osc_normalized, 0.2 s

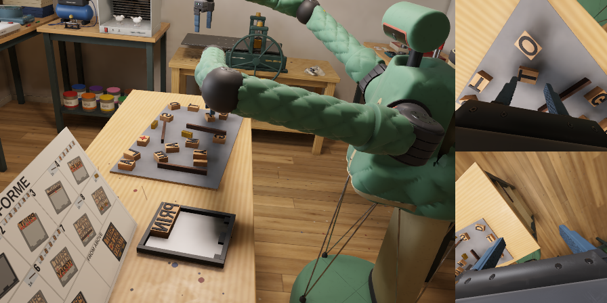R 857 -502 299, 0 0 -100, -22 -98 0, 110. L 727 -126 63, 0 1 -100, -48 88 1, 55. Base. Camera 457 1271 652, 11 -87 -48, -98 -17 8

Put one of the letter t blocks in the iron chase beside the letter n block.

[-0.001, 0.002, 0.002, 0.000, 0.000, 0.000, -1.00, 0.001, -0.051, -0.027, -0.001, -0.001, -0.012, 0.01, 0.000, 0.000, 0.000]
